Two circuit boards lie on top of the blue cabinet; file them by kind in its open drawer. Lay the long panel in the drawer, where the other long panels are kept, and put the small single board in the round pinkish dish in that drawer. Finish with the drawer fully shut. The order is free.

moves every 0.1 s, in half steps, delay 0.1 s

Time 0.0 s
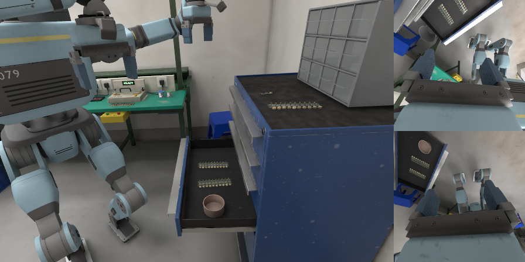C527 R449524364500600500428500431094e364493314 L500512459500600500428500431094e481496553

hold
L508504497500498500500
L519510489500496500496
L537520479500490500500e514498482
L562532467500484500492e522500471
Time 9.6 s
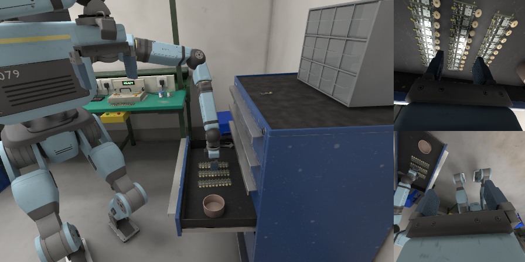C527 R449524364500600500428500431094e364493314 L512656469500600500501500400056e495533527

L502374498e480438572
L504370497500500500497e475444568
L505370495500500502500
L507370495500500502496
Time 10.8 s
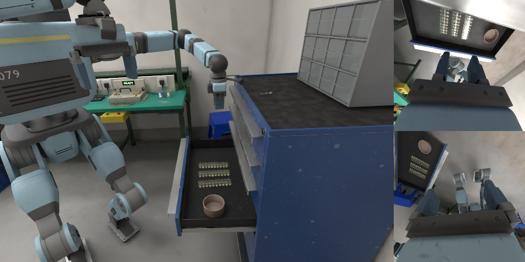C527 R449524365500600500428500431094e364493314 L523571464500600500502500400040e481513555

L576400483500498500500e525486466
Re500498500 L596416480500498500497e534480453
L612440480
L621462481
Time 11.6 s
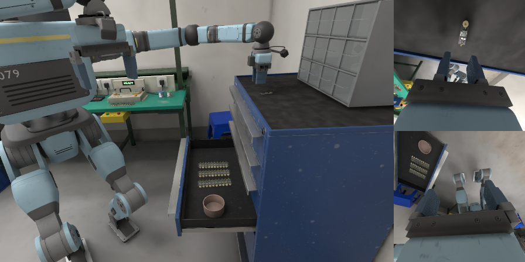C527 R449524364500600500428500431094e364493314 L563554458500600500504500400037e495508532

L522506499
hold
L500502500
hold
hold
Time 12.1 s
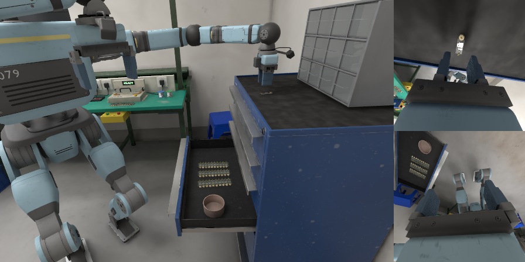C527 R449524364500600500428500431094e364493314 L565555458500600500504500400037e495509530

hold
L502510500
L506522499500498500500e503500493
L510536499e503500492
L510544499500496500500
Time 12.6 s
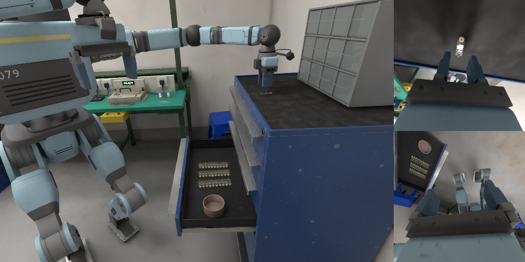C527 R449524365500600500428500431094e364493314 L566559458500600500505500400037e496509529

L508538501
L504526501
L500512500
hold
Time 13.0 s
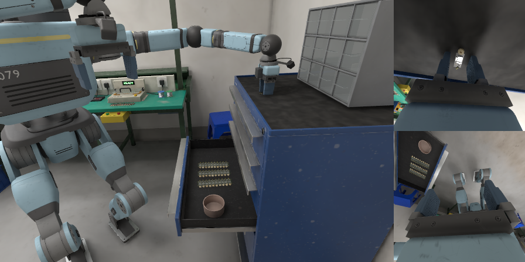C527 R449524365500600500428500431094e364493314 L567566458500600500506500400037e496510528

hold
L500500500500500500471
hold
hold
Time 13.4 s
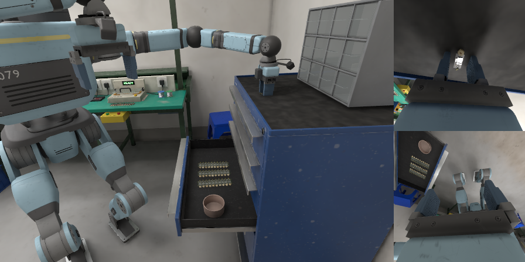C527 R449524365500600500428500431094e364493314 L567566458500600500506500400012e496510528

hold
hold
hold
L500486500500500500504
L496468499
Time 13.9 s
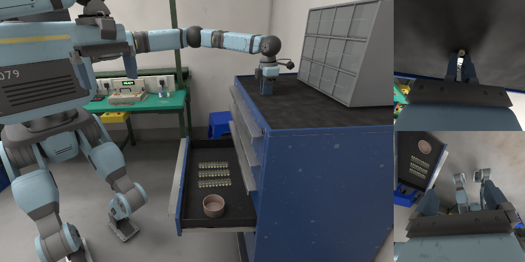C527 R449524365500600500428500431094e364493314 L567565458500600500506500400012e496510528

L481448493
L462438485
L431452471500498500500
L405478457e489494524
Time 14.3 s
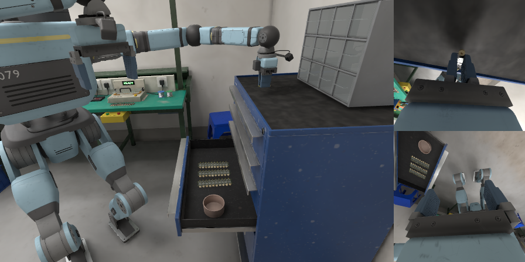C527 R449524364500600500428500431094e364493314 L561554455501600500507500400012e495508532

L391498447498498502500e491494520
L387512443498496502500
L386530439500496502500
L392546438500496502500
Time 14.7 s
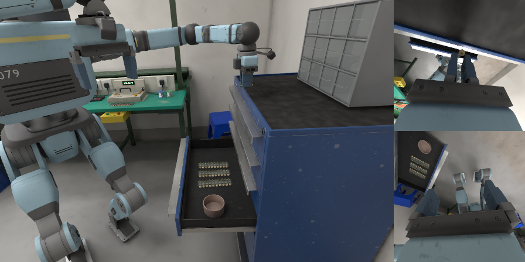C527 R449524365500600500428500431094e364493314 L534556442501600500509500400012e494508534

L404566439500496502500
L417584441500494502500e515512464
L436600444498494500500e518514455
L452610448498496500500e517522451
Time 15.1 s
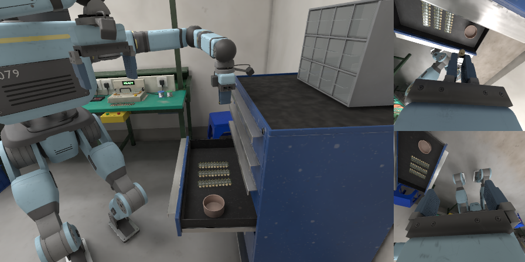C527 R449524365500600500428500431094e364493314 L518570431500600501513500401012e497511526

L466618456500496502500e518532443
L478624461500494500500e516536443
L487626463e514542439
L489626465498496500500e510546442
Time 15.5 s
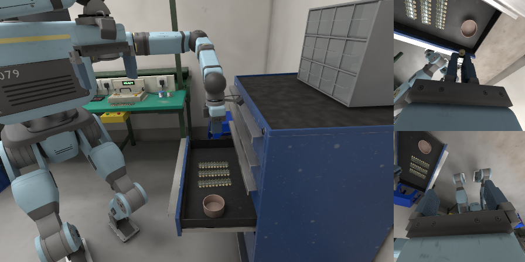C527 R449524365500600500428500431094e364493314 L511597421500600500516501401012e501519513

L491626465498494500500e507550436
L491626467500494498500e504554431
L493626467500496498500e499560434
L494622469500496500500e493566436
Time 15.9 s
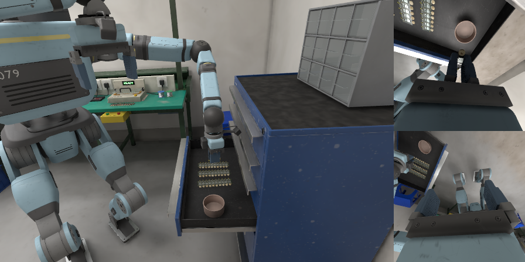C527 R449524364500600500428500431094e364493314 L509624413500600500520500402012e502531499

L494616475500496500500e490562441
L495610480e486556445
L498600486498498498500
L501588492
